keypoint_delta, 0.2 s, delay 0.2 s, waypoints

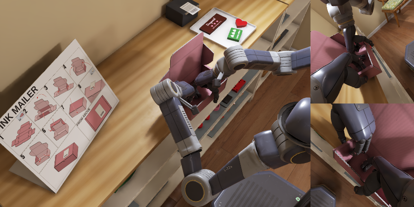R 207 992 811, 17 98 -14, -85 21 48, 58, tips 15 8 124, 23 84 124, 6 77 126, -10 41 66, -21 39 60. L 115 969 757, -1 99 12, -61 9 -79, 23, tips 16 -29 124, 24 -67 126, 6 -67 126, -10 -41 60, -21 -41 54. Base. Camera 1816, 1 79 62, 100 -1 0

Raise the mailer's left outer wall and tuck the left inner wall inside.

R502518499513492491508503495t500500500i501502502m500507502r500500500l500500500 L506509510499497495478505469t500496499i499502500m500501500r500500500l500500500 B500500499
